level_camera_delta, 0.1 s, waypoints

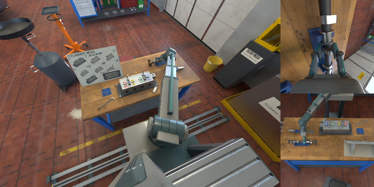R 225 725 852, -20 82 54, -28 -57 77, 31. Base. Head -20 60. Camera 777, 0 87 50, 100 0 0

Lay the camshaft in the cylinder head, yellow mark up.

R480424477499500499491
